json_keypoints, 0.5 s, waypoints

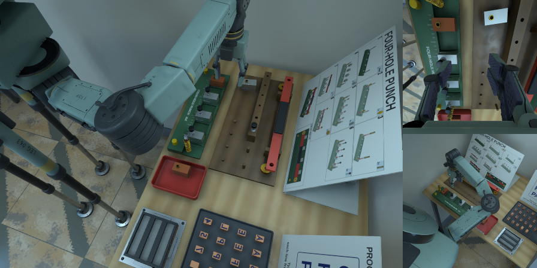R 677 170 133, 0 0 -100, 99 -14 0, 61. Base. Camera 729 -376 687, -15 50 -85, 98 18 -7
{"arm": {"points": [676.4, 170.3, 252.7, 636.6, 175.3, 132.6, 717.0, 164.3, 132.9]}, "base": [0.0, 0.0, 0.000]}

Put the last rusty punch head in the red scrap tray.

{"arm": {"points": [629.8, 238.1, 235.3, 589.3, 243.4, 115.4, 669.7, 232.5, 115.2]}, "base": [0.6, 0.3, -0.001]}
